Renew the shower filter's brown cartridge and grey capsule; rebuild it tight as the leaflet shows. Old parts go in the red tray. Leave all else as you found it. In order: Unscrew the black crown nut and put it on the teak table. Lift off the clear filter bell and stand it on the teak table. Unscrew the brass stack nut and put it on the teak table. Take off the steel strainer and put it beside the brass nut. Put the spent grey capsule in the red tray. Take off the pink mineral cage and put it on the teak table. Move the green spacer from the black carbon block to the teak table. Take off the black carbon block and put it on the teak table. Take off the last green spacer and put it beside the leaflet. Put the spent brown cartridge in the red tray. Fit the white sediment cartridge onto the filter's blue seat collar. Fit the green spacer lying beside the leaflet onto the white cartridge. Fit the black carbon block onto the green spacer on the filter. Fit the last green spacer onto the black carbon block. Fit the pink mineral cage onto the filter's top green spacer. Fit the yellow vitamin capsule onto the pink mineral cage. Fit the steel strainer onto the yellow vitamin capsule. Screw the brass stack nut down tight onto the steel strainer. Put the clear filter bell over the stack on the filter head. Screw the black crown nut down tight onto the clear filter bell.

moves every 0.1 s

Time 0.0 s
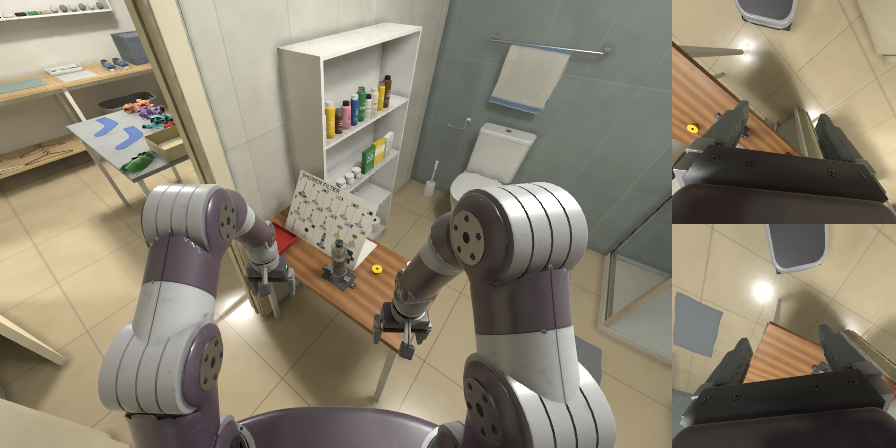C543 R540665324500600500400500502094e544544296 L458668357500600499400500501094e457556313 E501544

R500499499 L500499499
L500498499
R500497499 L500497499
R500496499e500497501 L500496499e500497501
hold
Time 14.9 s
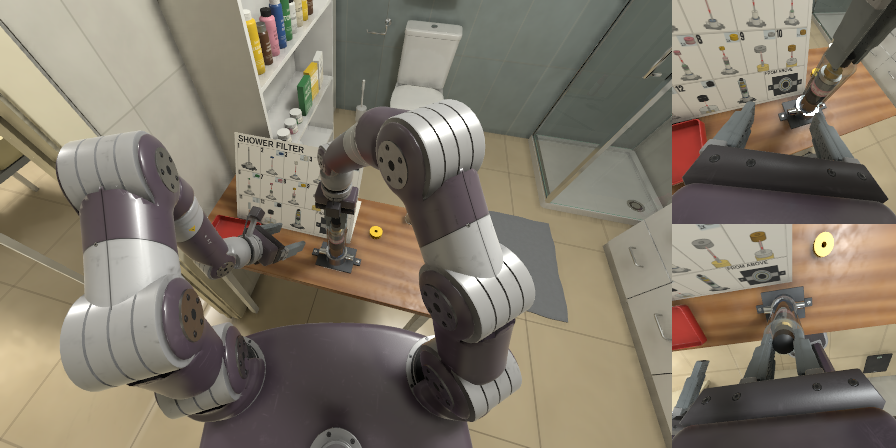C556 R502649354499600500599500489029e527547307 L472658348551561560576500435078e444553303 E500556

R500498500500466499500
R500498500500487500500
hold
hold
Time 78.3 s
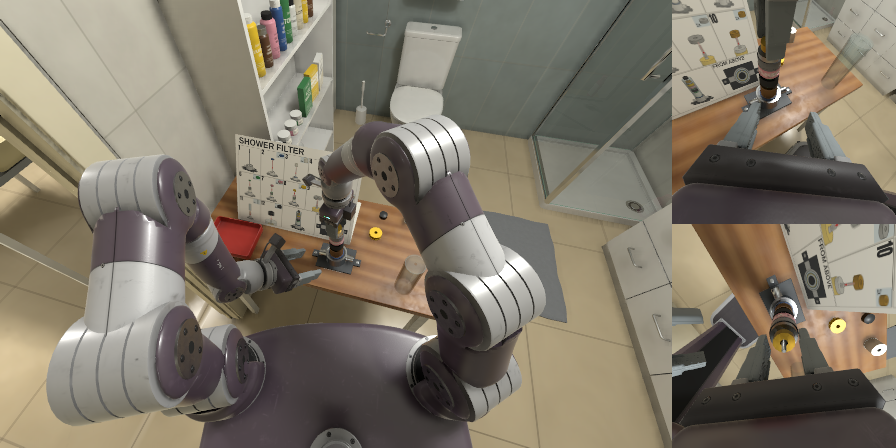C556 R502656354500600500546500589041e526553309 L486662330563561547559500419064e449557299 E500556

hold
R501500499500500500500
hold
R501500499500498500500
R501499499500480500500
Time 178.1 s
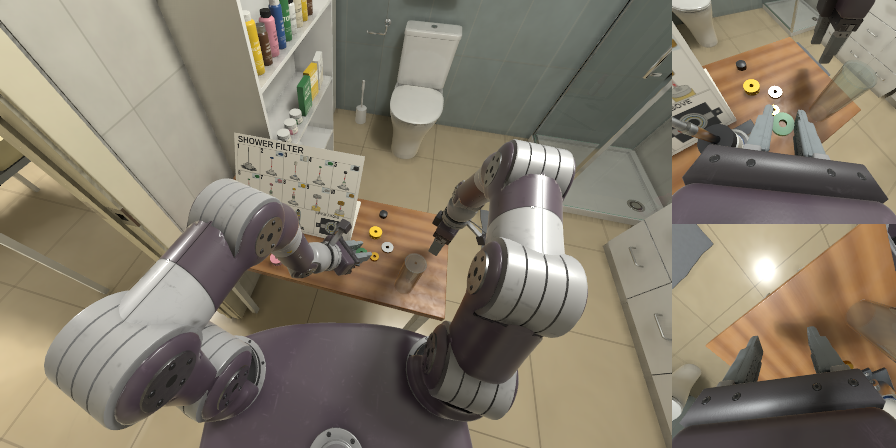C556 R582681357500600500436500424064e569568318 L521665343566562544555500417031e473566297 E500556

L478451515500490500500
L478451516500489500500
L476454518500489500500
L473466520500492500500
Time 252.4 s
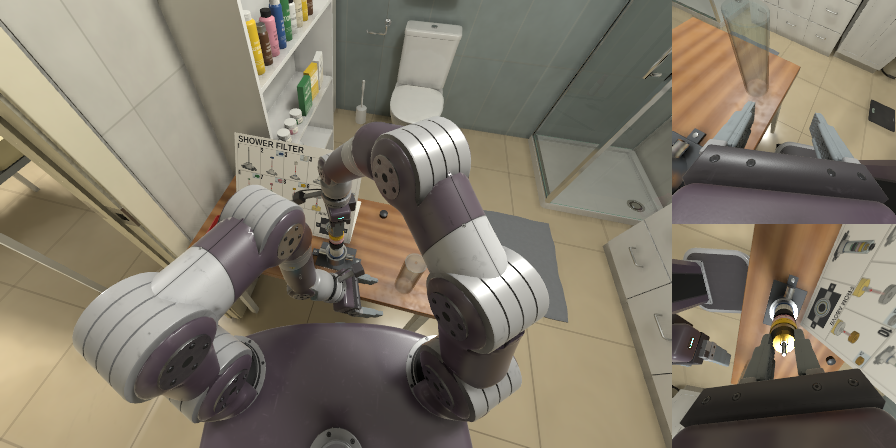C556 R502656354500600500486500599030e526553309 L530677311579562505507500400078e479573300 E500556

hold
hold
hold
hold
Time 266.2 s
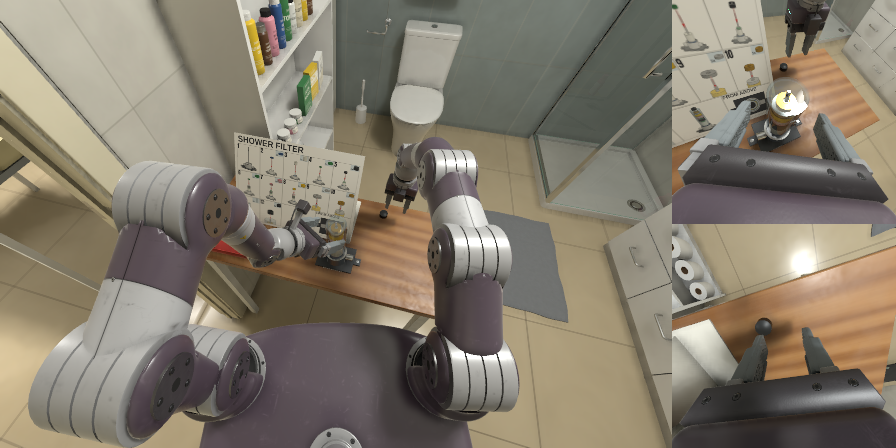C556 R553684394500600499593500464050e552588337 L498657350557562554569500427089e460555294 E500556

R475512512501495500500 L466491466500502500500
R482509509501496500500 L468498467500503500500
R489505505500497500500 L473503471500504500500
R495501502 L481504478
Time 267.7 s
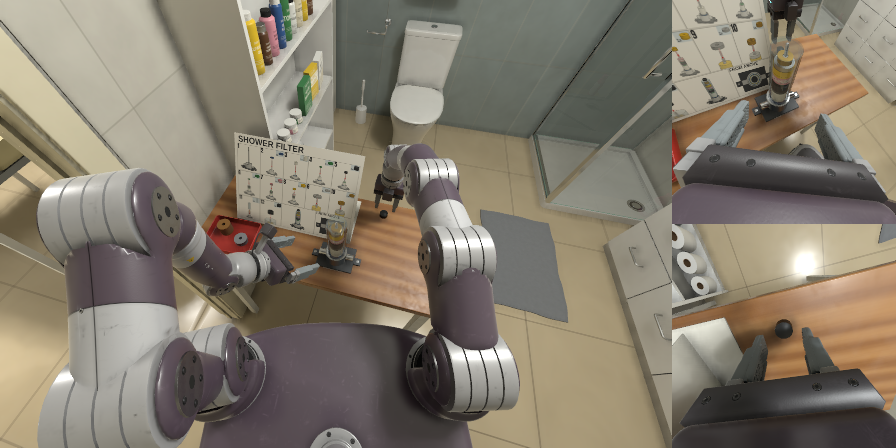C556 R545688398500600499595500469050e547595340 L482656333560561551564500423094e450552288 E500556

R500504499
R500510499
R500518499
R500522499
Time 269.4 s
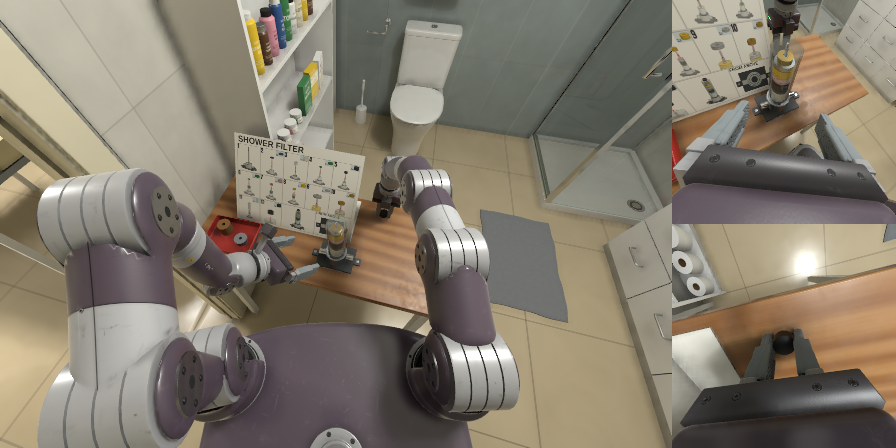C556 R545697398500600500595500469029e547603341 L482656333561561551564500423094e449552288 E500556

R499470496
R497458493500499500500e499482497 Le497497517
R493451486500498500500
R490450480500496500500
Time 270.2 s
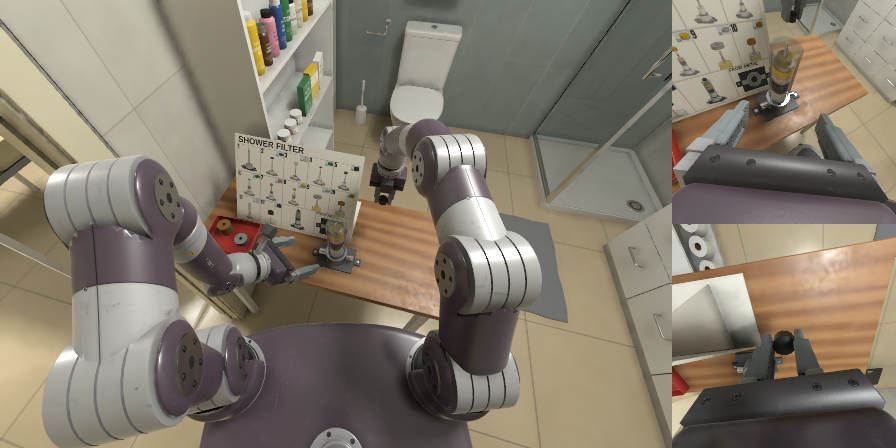C556 R537660384500600501598500479029e544570326 L482656333561561551564500423094e449552293 E500556

R474460470499491500500
R469465469499487500500
R463472469499485500500
R459478469498483500500
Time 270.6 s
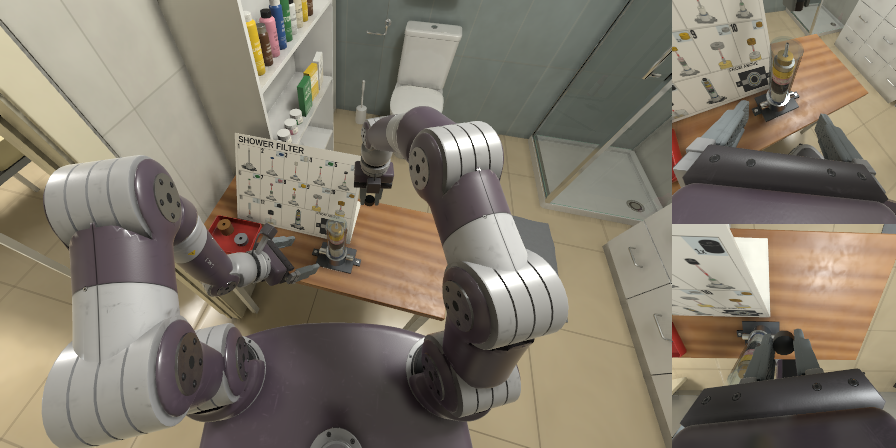C556 R525648372501600501600499494029e538557313 L482656333561561551564500423094e449552293 E500556

R458483470498482501500
R460487471499483501500
R463492470500489501500
R466496471499495501500
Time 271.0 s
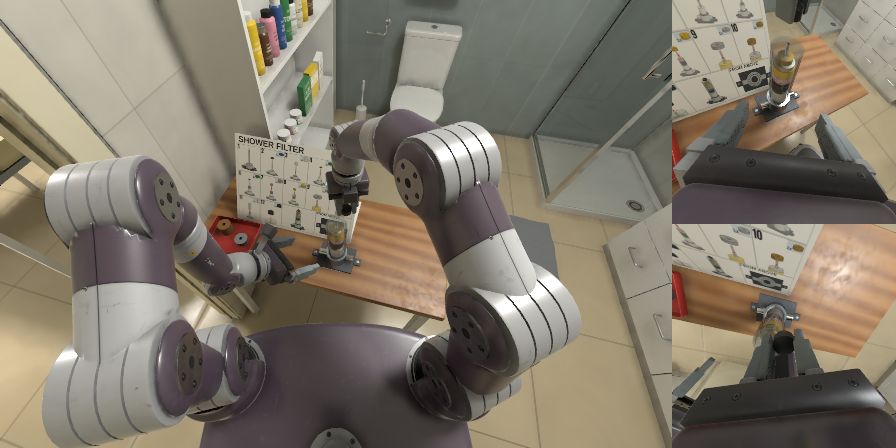C556 R508642360500600501599500517029e532552305 L482656333561561551564500423094e449552293 E500556

R477503479
R489509488
R497511495500500500500
R500508498
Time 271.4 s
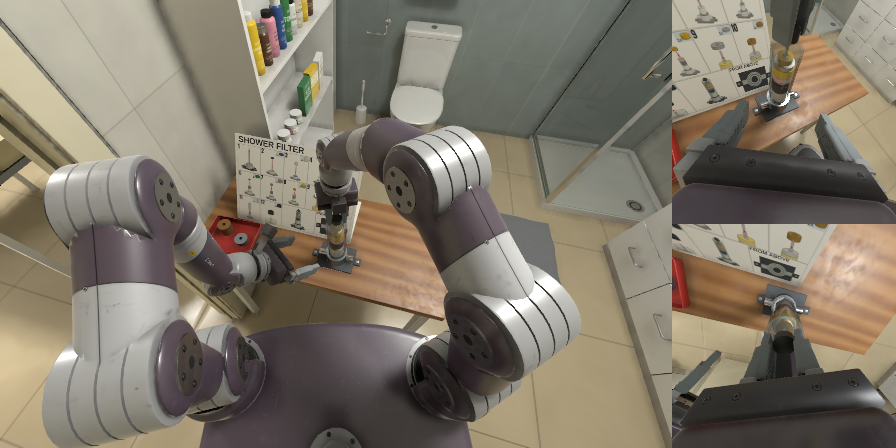C556 R502645354500600500598500518029e529552303 L482656333561561551564500423094e449552293 E500556

R501504499
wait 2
R500499499
hold
R500501500
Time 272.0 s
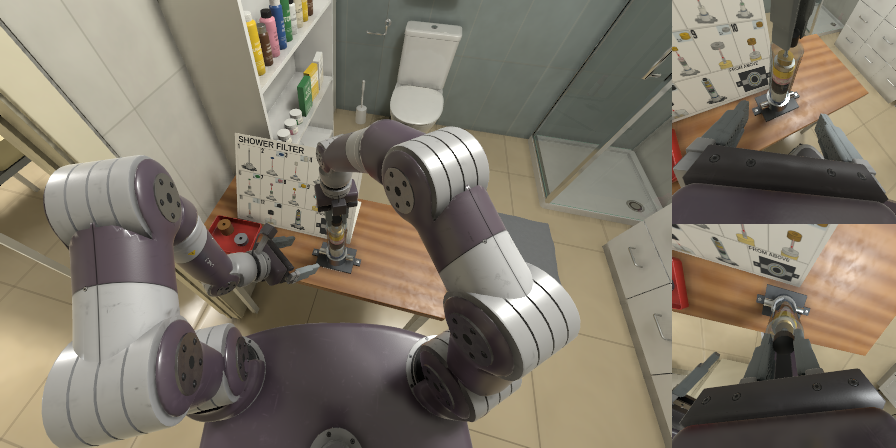C556 R502647354500600500598500518029e529553303 L482656333561561551564500423094e449552293 E500556

R500503501
R500504501
R500504500
R501505499
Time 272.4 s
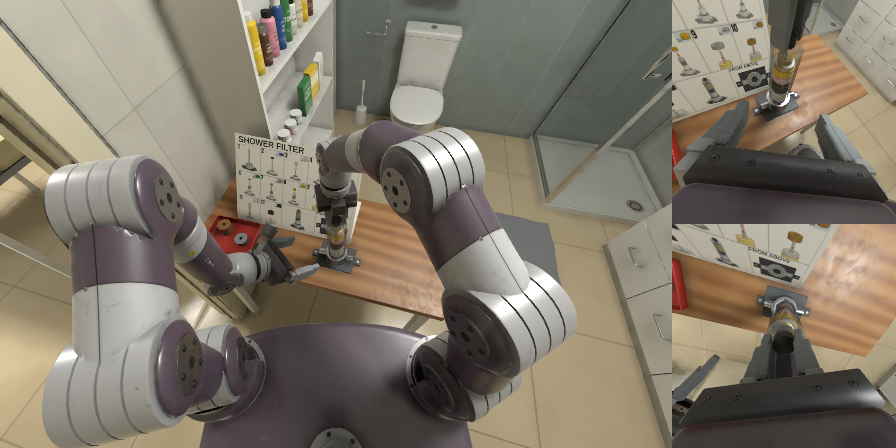C556 R502648355500600500598500518029e528553304 L482656333561561551564500423094e449552293 E500556

R500499499
R501499499
hold
hold
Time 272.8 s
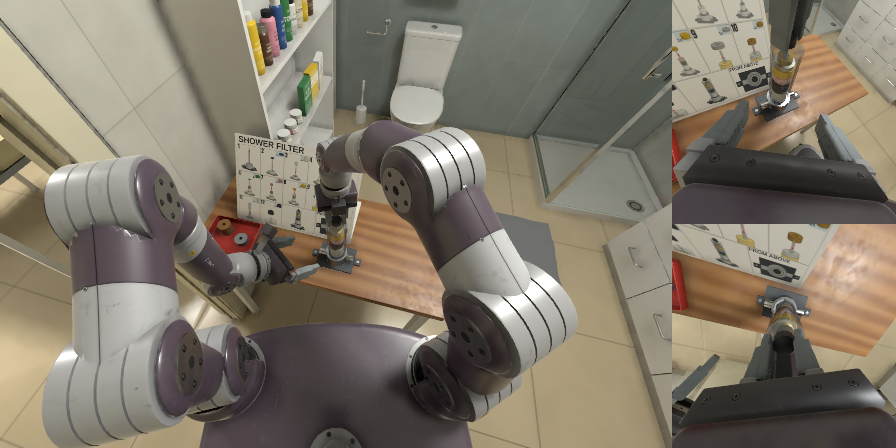C556 R502648355500600500598500518029e529553304 L482656333561561551564500423094e449552293 E500556

hold
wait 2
R500500500
R500501501
R499501500
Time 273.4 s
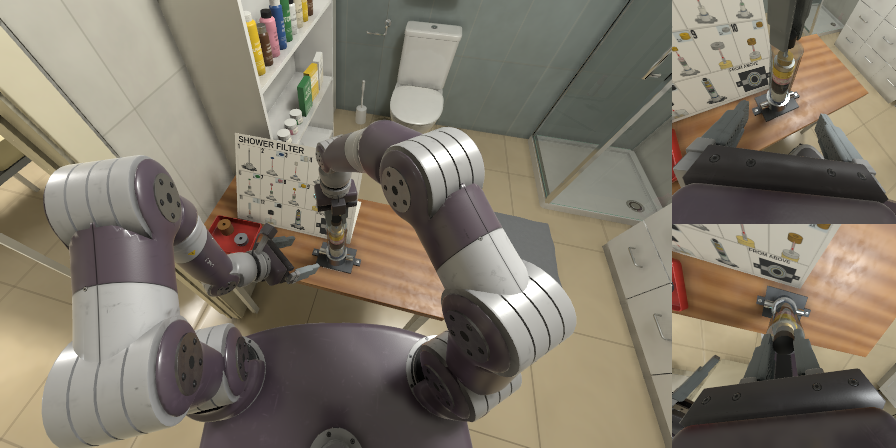C556 R502648355500600500598500518029e528553304 L482656333561561551564500423094e449552293 E500556

R499501498
hold
R501501497
R502501496
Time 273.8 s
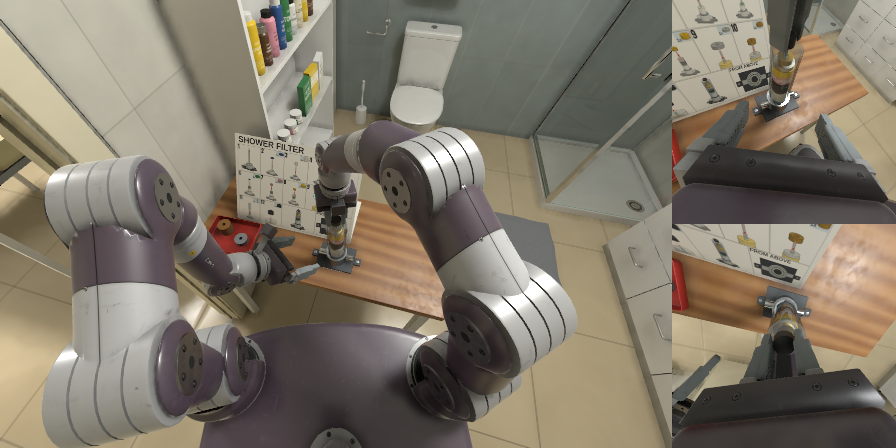C556 R501648355500600500598500518029e528553304 L482656333561561551564500423094e449552293 E500556

hold
R503501498
R503501500
R503501501
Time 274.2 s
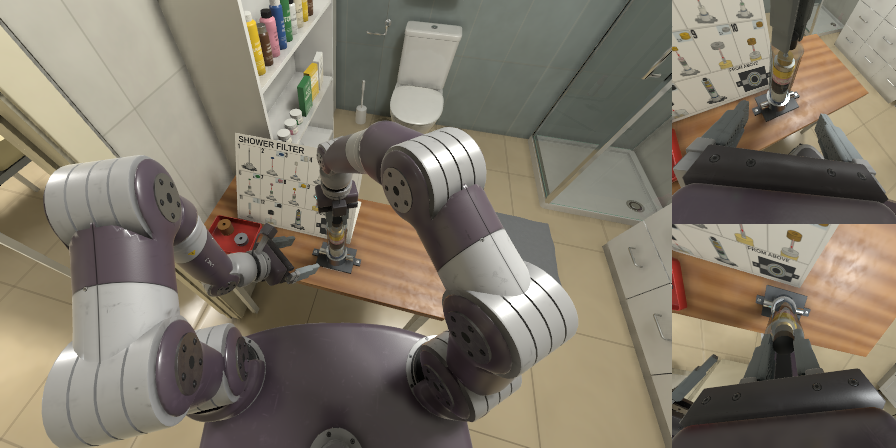C556 R502648355500600500598500518029e529553304 L482656333561561551564500423094e449552293 E500556

R501500502
R500500502
R499500502
R499500502
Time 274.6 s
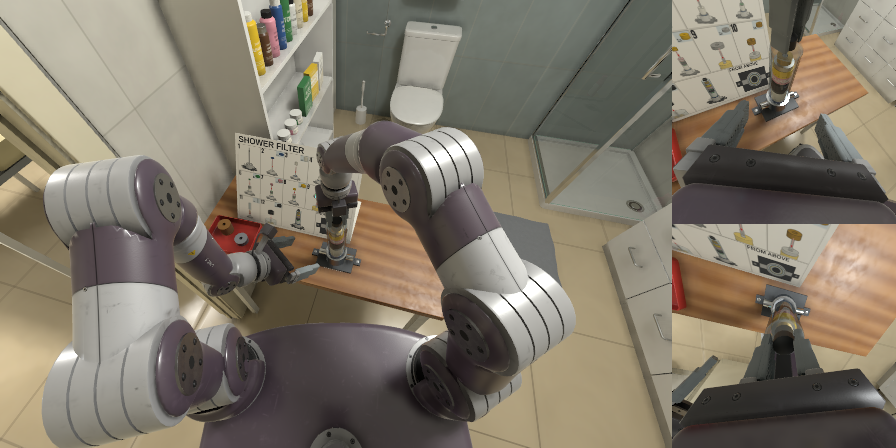C556 R502648355500600499598500518029e528554305 L482656333561561551564500423094e449552293 E500556

R499501501
R499501500
hold
hold
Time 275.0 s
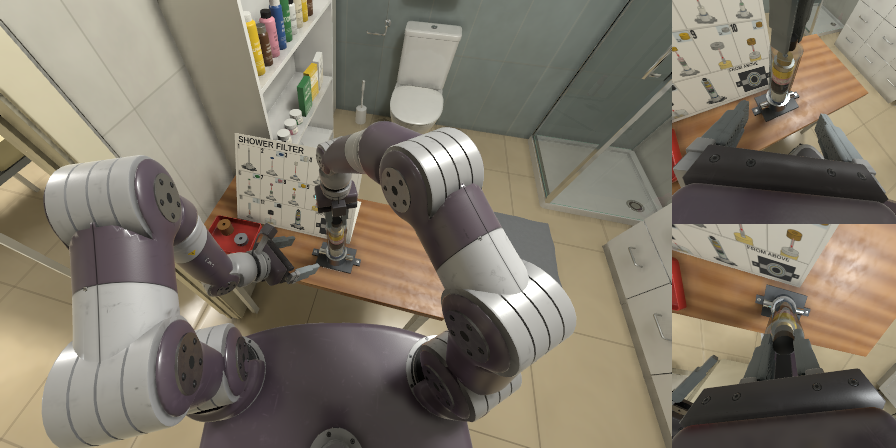C556 R502649355500600500598500518029e528554305 L482656333560561551564500423094e449552293 E500556

R499501500501523501500
R499501500501547501500
R499501500501556500500
R499501500500558500500
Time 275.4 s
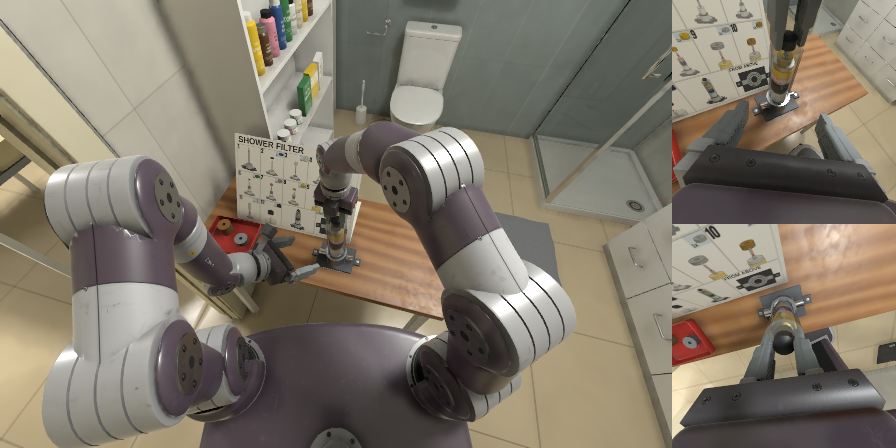C556 R502649355500600500589500455029e528553305 L482656333560561551564500423094e448552293 E500556

R499501500501558501500
R499501500501558501500
R498501501501558501500
R498501501501557501500
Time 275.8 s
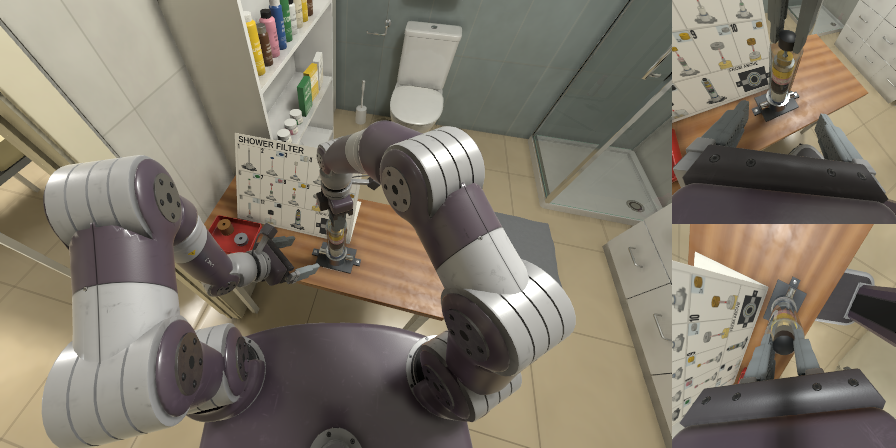C556 R502649355500600500524499403029e528553305 L482656333560561551564500423094e448552293 E500556

R498501501501557501500
R498501501501558500500
R498501501501558500500
R498501501501558500500
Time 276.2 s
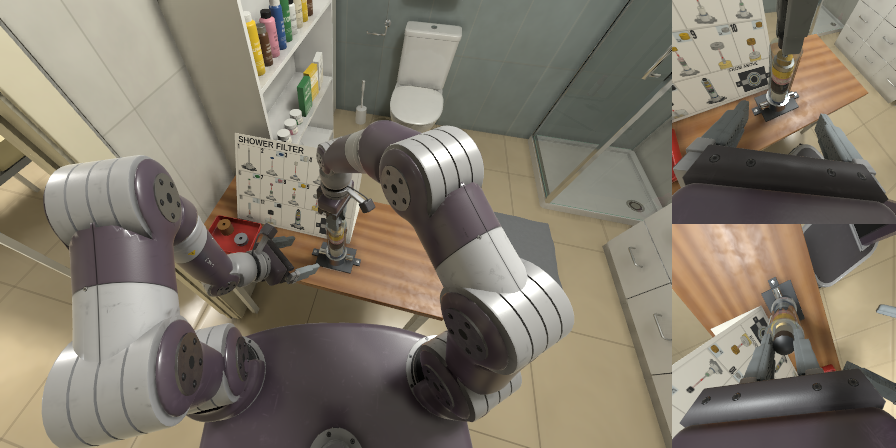C556 R502649354500600499443499418029e528553305 L482656333560561551564500423094e448552293 E500556

R498500502502559500500
R498500502502560500500
R499500502502560500500
R499500502502561500500
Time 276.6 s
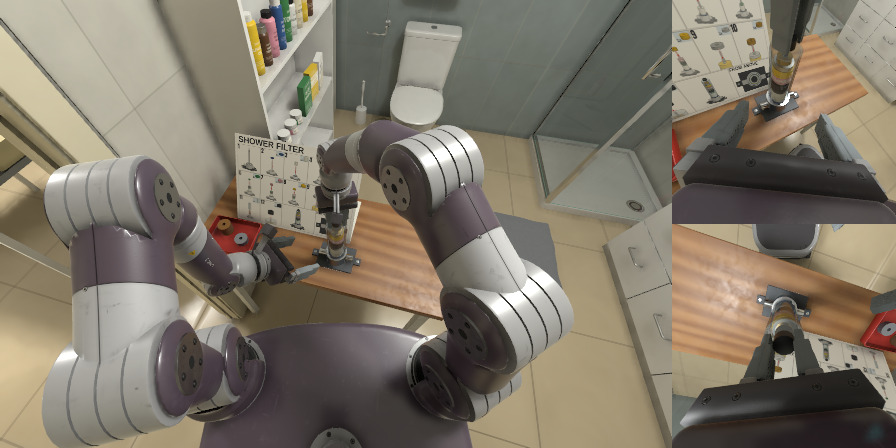C556 R502649354500600499400500492029e528553305 L482656333561561551564500423094e449552293 E500556

R499500502501561500500
R499499501501561500500
R499499501501561500500
R500499501501560500500
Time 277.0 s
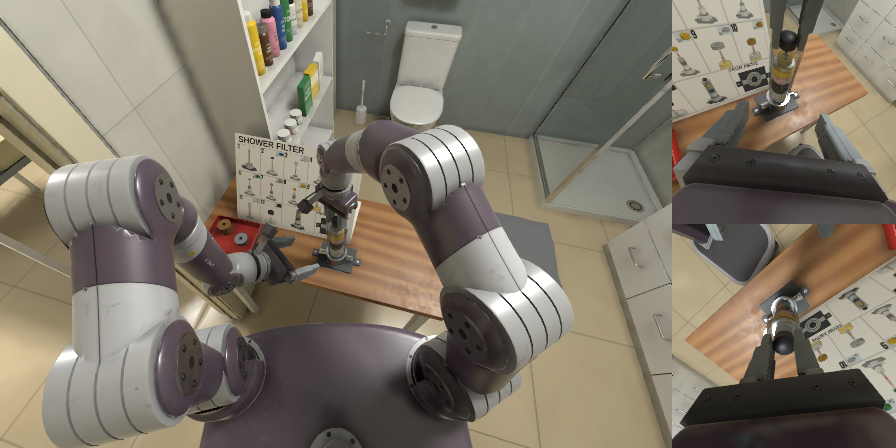C556 R502649354500600499431500573029e528553305 L482656333561561551564500423094e449552293 E500556

R500499501501560500500
R500499501501561500500
R500499500501560500500
R500498500501560500500
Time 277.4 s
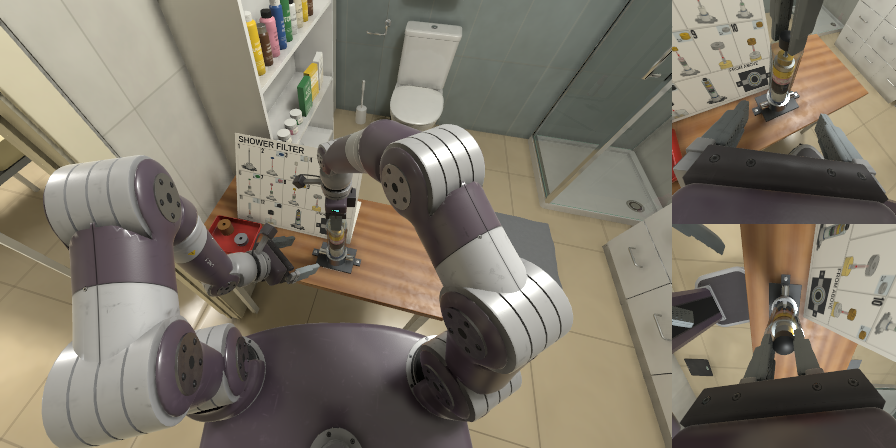C556 R502649354500600499503501600029e528553305 L482656333561561551564500423094e449552293 E500556

R500498500501560500500
R500498499501556499500
R500498499501535499500
R500498499501513500500
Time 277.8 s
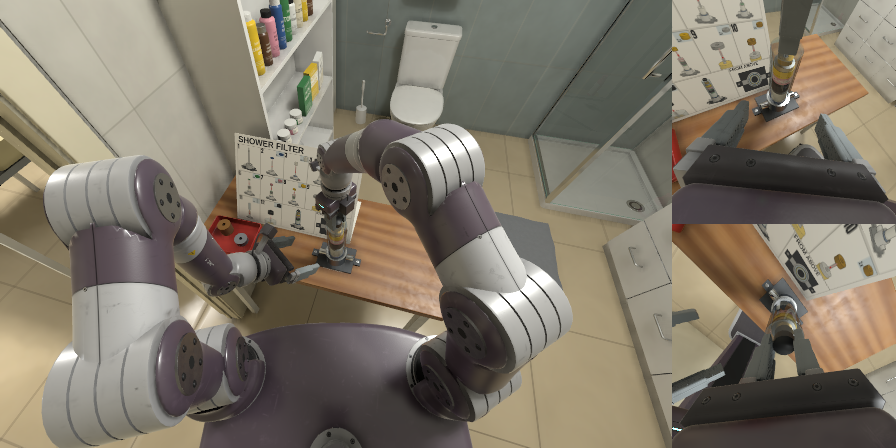C556 R502649354500600499571501571029e528553305 L482656333561561551564500423094e449552293 E500556

hold
hold
R500498499501499499512
hold
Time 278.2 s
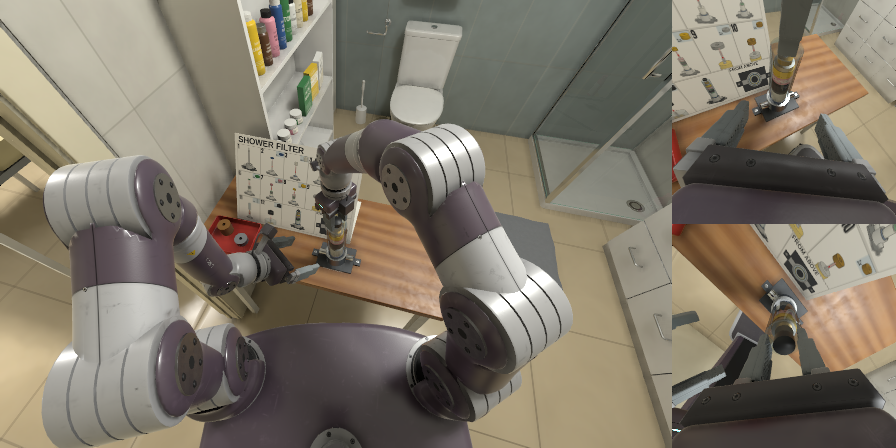C556 R502648354500600500571500570041e528553304 L482656333561561551564500423094e449552293 E500556

hold
R501500499500500500500
R501500499500496500500
R501499499500475500500
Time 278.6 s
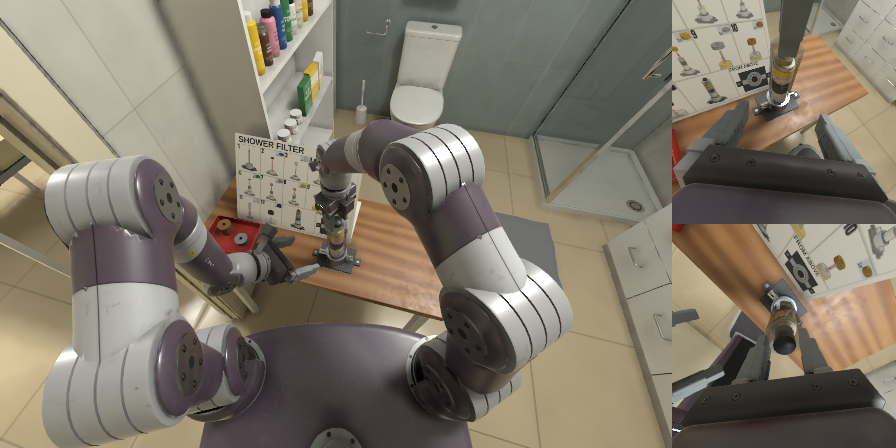C556 R502649354500600500570500572041e528553304 L482656333561561551564500423094e449552293 E500556

R501499499500453500500e501503498 Le500500501
R501499499500443500500
R501499499500441500500
R501499499499440500500
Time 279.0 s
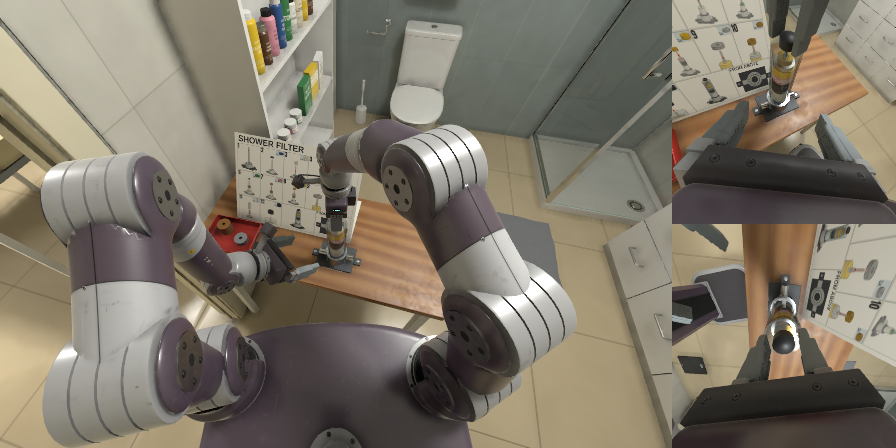C556 R502648354500600500499500600041e529552304 L482655333560561551564500423094e449551293 E500556

R500500499499440500500
R500500499500440500500
R500500499500440500500
R501499499500440500500
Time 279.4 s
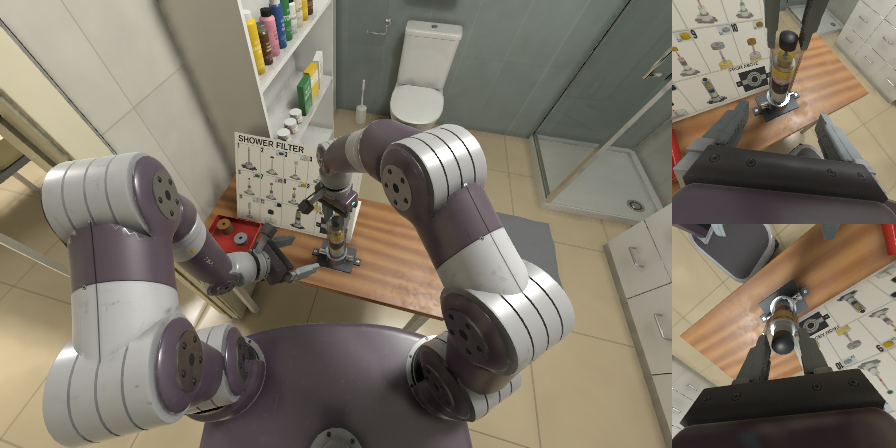C556 R502648354500600500421500562041e528552304 L482655333561561551564500423094e449551293 E500556

R501499499500440500500
R501499499500440500500
R500499498500440499500
R500499498500440499500
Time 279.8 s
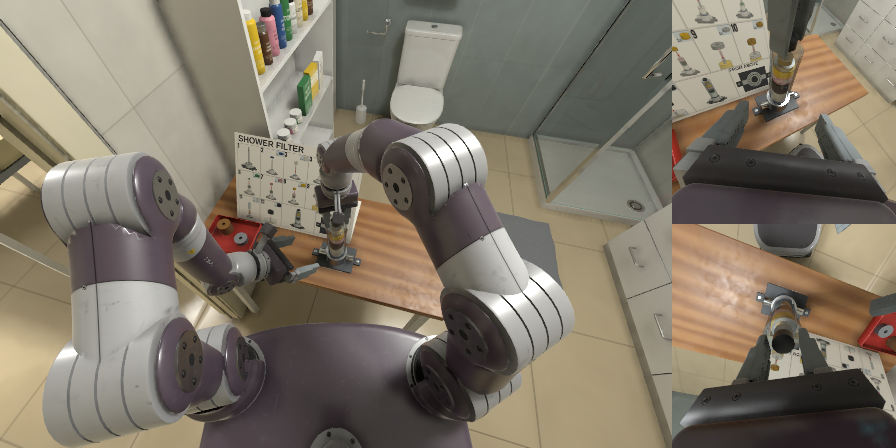C556 R502648354500600500403500477041e528552304 L482655333561561551564500423094e449551293 E500556

R501500499500440500500
R501500499499440500500
R501499499500440499500
R500499499500440500500
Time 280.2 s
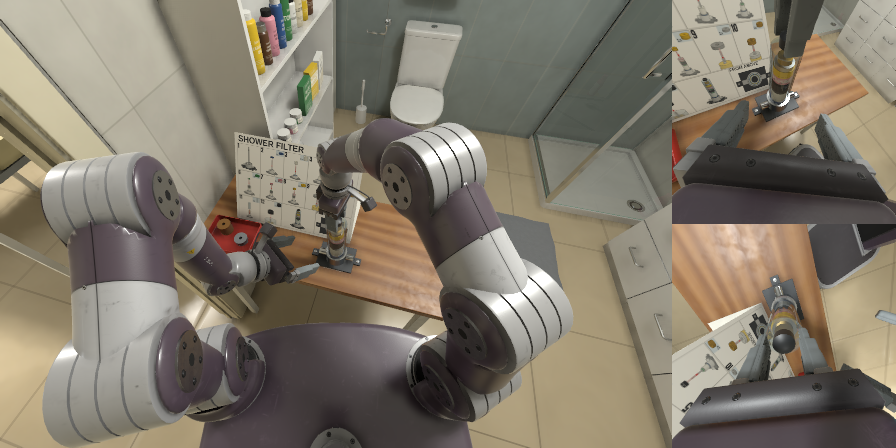C556 R502648354500600500468500405041e528552304 L482655333561561551564500423094e449551293 E500556

R500499499500440500500
R501499499500440500500
R501499499500440500500
R501499499500440500500
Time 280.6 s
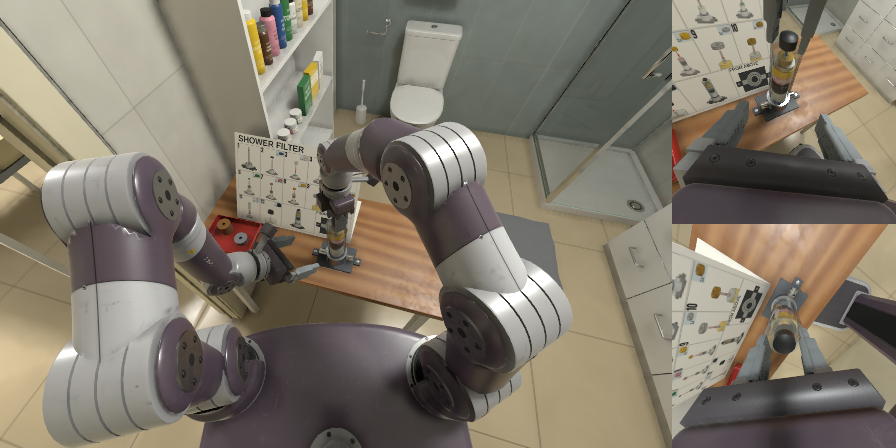C556 R502648354500600500554500416041e528552304 L482655333561561551564500423094e449551293 E500556

R500499499500444500460
R500500499500465500500
R500500499501487500500
hold
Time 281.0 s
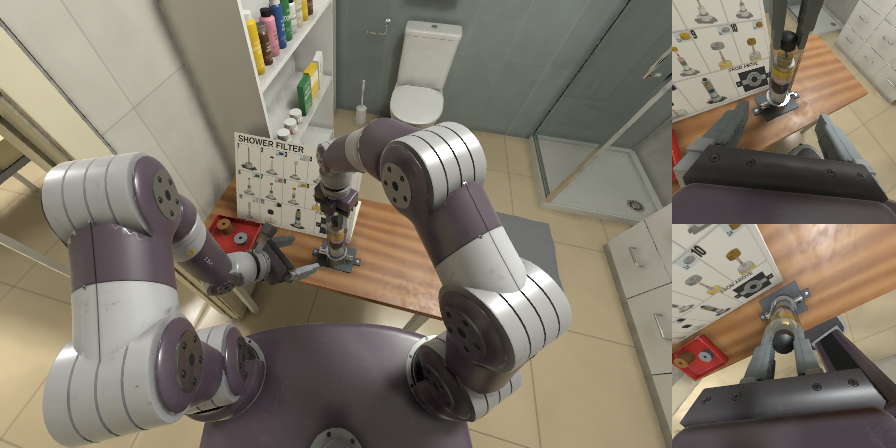C556 R502648354500600500584500446029e528552305 L482655333561561551564500423094e449551293 E500556

R500500500501505500500
R500500500500526500500
R500500500501548501500
R500500500501558500500
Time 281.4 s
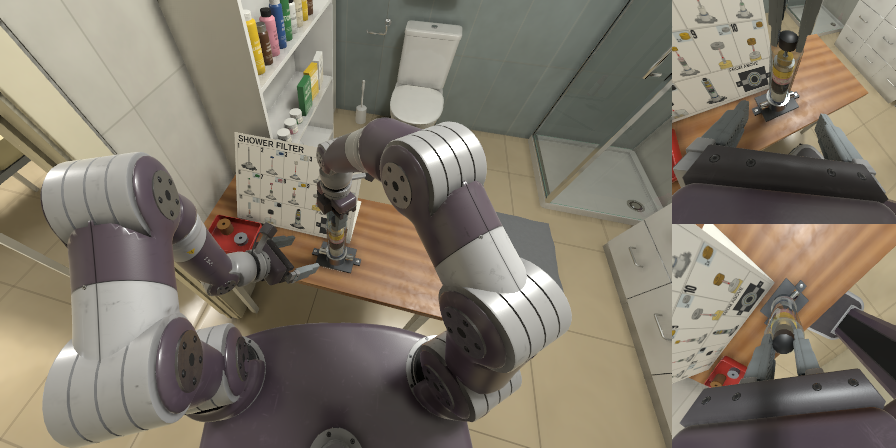C556 R502648354500600500550500414029e528552305 L482655333561561551564500423094e449551293 E500556

R500500500500560500500
R500500500501560501500
R500500499501561500500
R500500499501561500500
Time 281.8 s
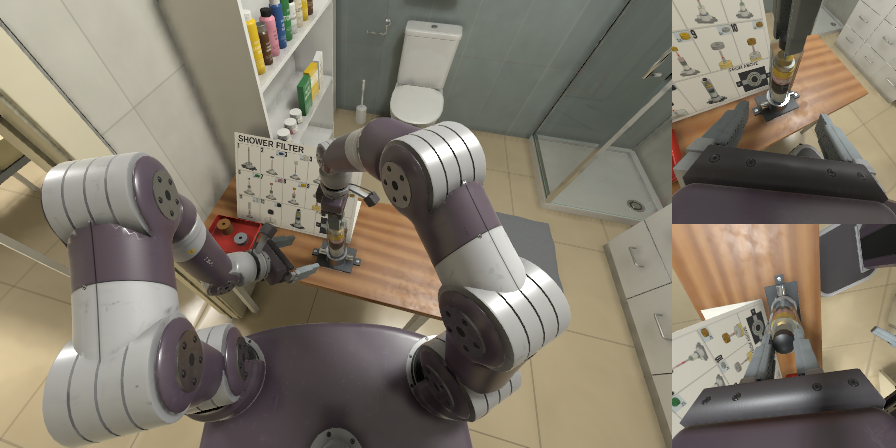C556 R502648354500600500464500407029e528552305 L482655333561561551564500423094e449551293 E500556

R500500499501560500500
R500500499501560500500
R500500499501560500500
R500500499501559500500
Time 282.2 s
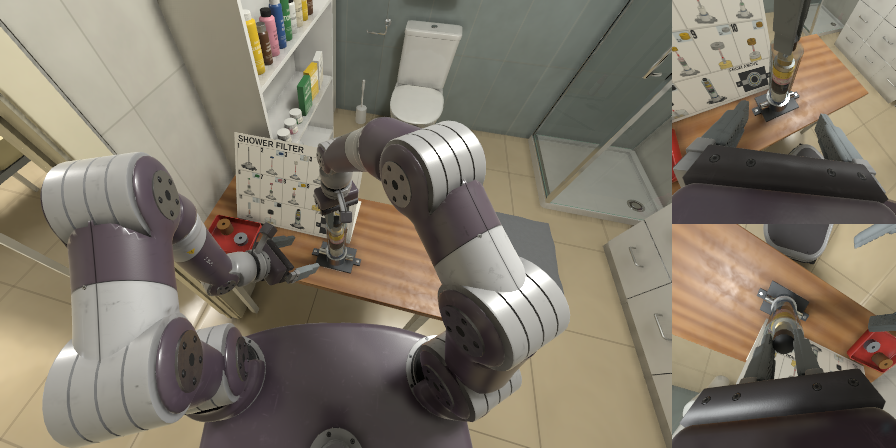C556 R502648354500600499405500470029e528552305 L482655333561561551564500423094e449551293 E500556

R500500499501560500500
R500500499501560500500
R500500499501560500500
R499500499501560500500
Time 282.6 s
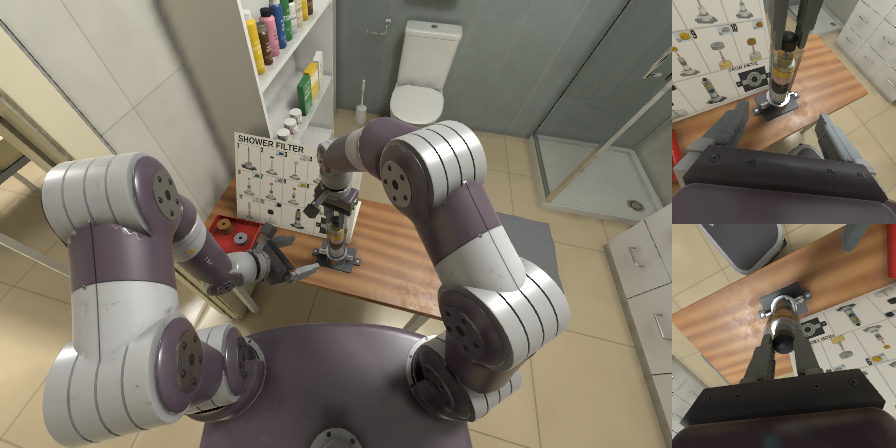C556 R502648354500600500417500556029e528552305 L482655333561561551564500423094e449551293 E500556

R499500499501560500500
R499500499501560500500
R499500499501560501500
R499500499501560501500
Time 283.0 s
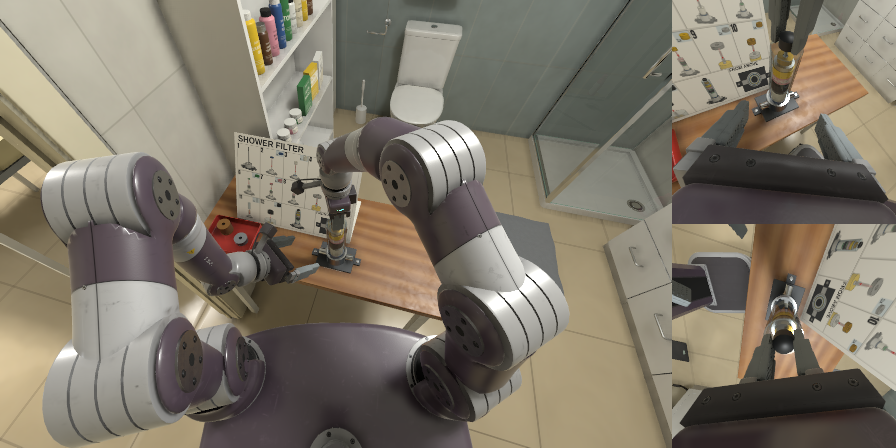C556 R502648354500600500492500600029e528552305 L482655333560561551564500423094e448551293 E500556

R499500499501560500500
R499500499501560500500
R499500500501556500500
R499500500501535500500
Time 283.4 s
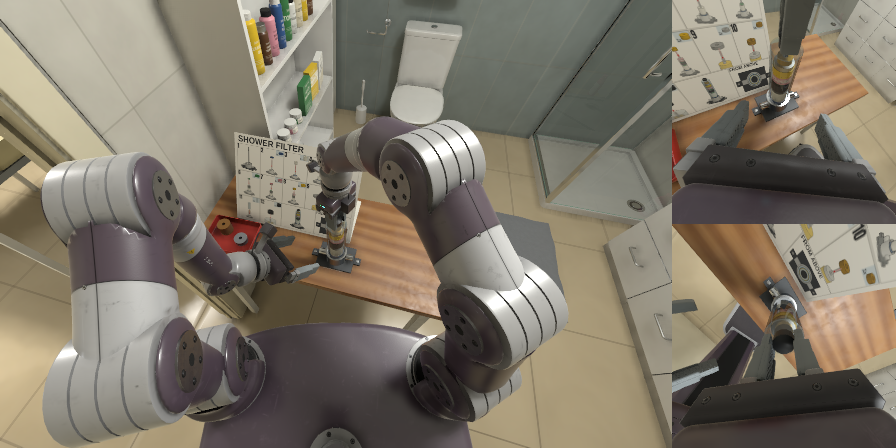C556 R502648354500600499568501574029e528552305 L482655333560561551564500423094e448551293 E500556

R499500500501513500500
hold
hold
R500499499500500500500
hold
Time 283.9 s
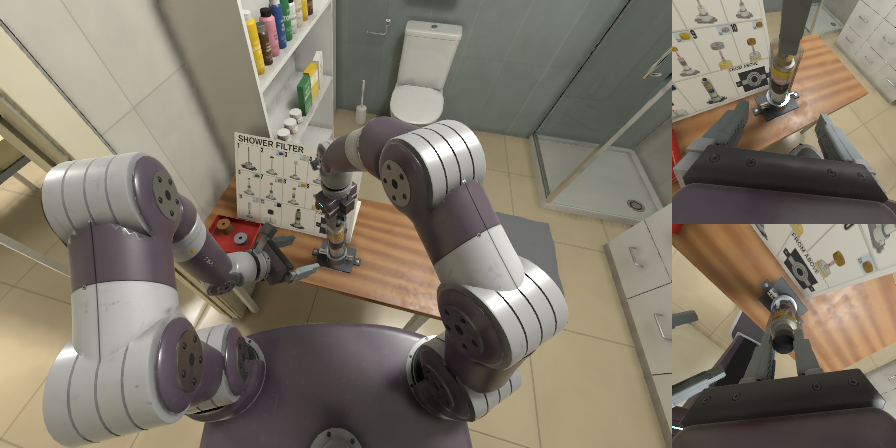C556 R502648354500600499572501570029e528552305 L482655333560561551564500423094e448551293 E500556

hold
hold
R500499499500500500512
hold
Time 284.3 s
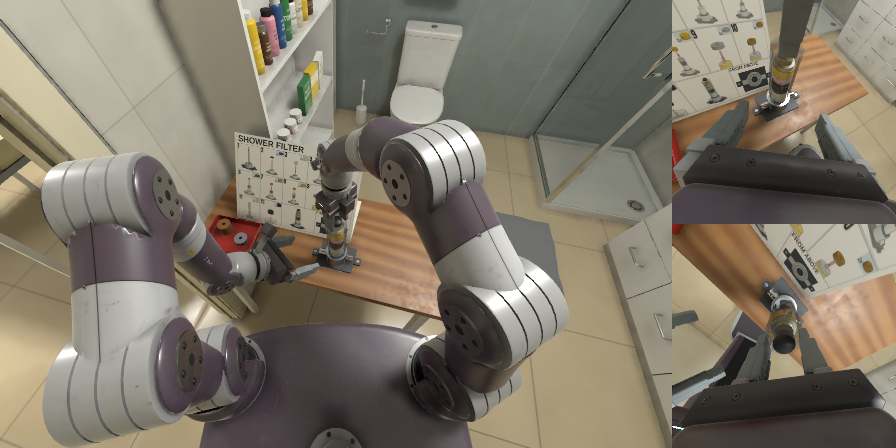C556 R502648354500600499572501570041e528552305 L482655333561561551564500423094e449551293 E500556

R500499499500498500500
R500500500501479500500
R500500500501456500500
R500499499500443500500
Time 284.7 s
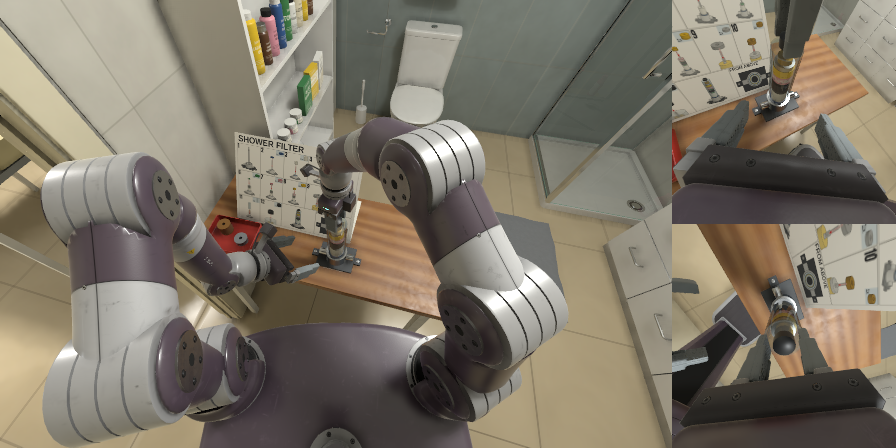C556 R502648354500600500546500589041e528552305 L482655333561561551564500423094e449551293 E500556

R501499499500440500500
R501499499500440500500
R501499499500440500500
R500499499500440500500
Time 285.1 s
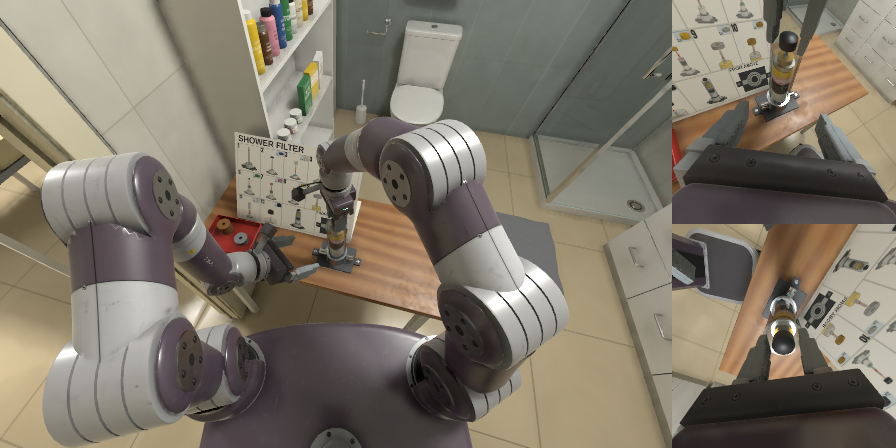C556 R502648354500600500449500586041e528551305 L482655333561561551564500423094e449551293 E500556

R500499499499440500500
R501499499499440500500
R501499499500440500500
R500499499500440500500
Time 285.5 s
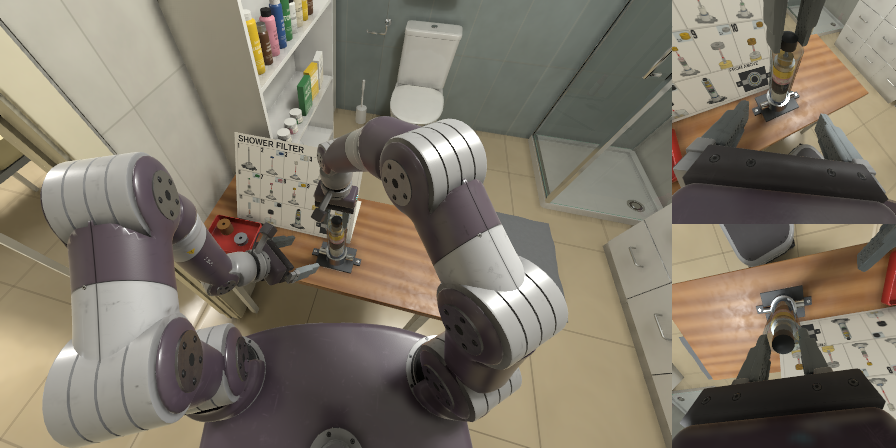C556 R502648354500600500401500514041e528551305 L482655333561561551564500423094e449551293 E500556

R500499499500440500500
R501499499500440500500
R501499499500440499500
R500499499500440499500
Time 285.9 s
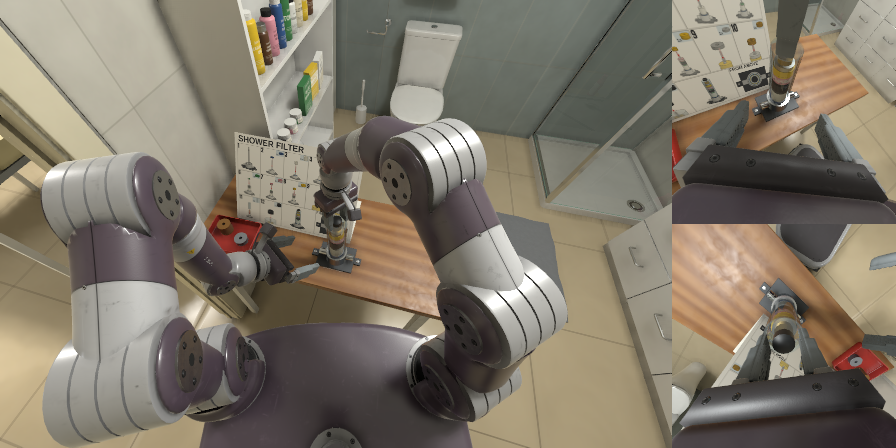C556 R502648354500600500427500432041e528551305 L482655333561561551564500423094e449551293 E500556

R500499499500440500500
R501499499500440500500
R501499499500440500500
R501499499500441500500
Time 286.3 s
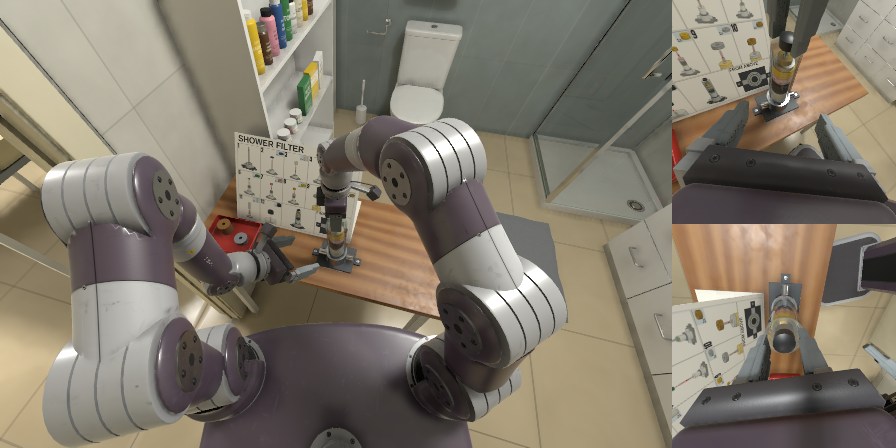C556 R502648354500600500508500400041e528551305 L482655333561561551564500423094e449551293 E500556

R501499499500441500500
R500499499500440500500
R500499499500442499460
R500499499500460500500
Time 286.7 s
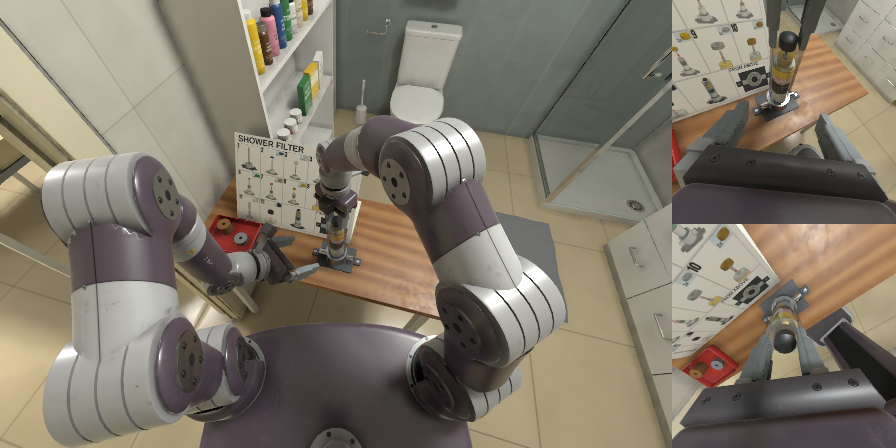C556 R502648354500600499580499440029e528551305 L482655333561561551564500423094e449551293 E500556

R501500499500484500500
hold
R500500500501502500500
R500500500501520500500
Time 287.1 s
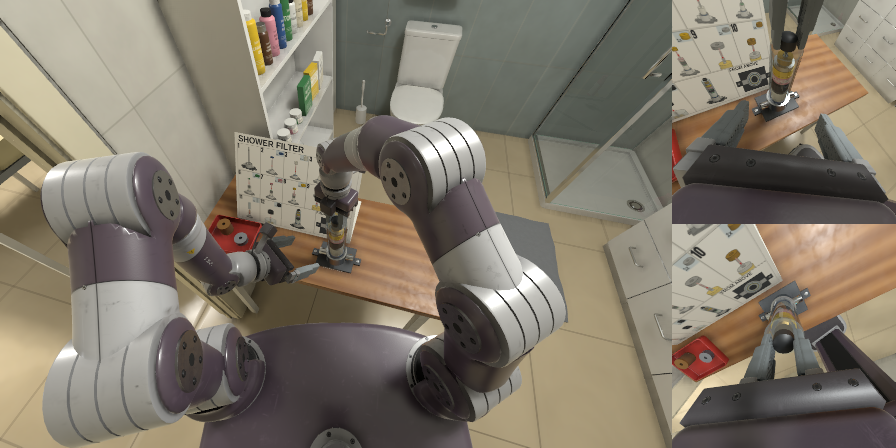C556 R502648354500600500582499442029e528551305 L482655333561561551564500423094e449551293 E500556

R500500500501544501500
R500500500501558501500
R500500500501561500500
R500500500501560500500
